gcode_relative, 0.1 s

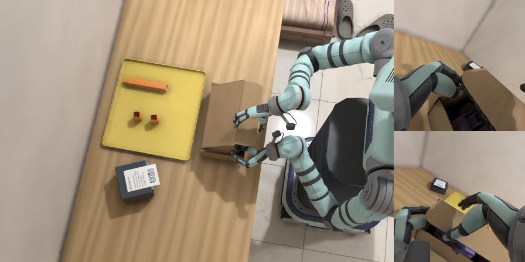R 470 45 966, 20 35 -91, 97 2 23, 71, tips 13 -3 105, 17 81 105, 4 81 105. L 503 117 894, 92 -30 -24, -29 -95 8, 0, tips 13 -31 104, 17 -44 105, 2 -44 106. Base. Camera 517 577 2567, 7 -29 -95, -98 -18 -2

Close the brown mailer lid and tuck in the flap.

T1 G91 G1 X-1.7 Y-1.2 Z-4.3 A-0.1 B-0.5 C-0.3 S71.5
T2 G91 G1 X0.0 Y0.0 Z0.0 A0.0 B0.0 C0.0 S0.0
T2 M100 (thumb) 0.6 2.7 1.0
T2 M100 (middle) -0.8 -2.5 1.2
